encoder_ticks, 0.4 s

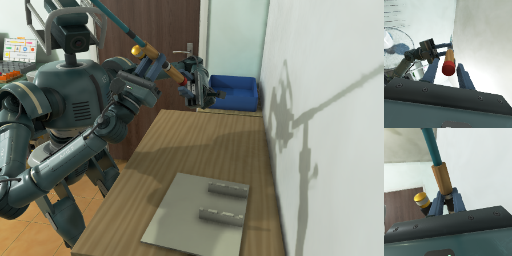R joints 63 41 -40 104 12 27 -88, 474 -89 528, 10 74 67, 99 -3 -11, 21. L joints 100 47 -104 103 60 51 113, 470 38 436, 5 -84 54, -37 49 79, 43. Torso joints 331. Base. Camera 932 -688 699, -45 78 -44, 86 51 3
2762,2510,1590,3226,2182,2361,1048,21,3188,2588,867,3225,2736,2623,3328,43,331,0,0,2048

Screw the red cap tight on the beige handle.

2762,2509,1590,3227,2183,2359,1048,0,3188,2589,867,3228,2738,2621,3339,23,331,0,0,2048
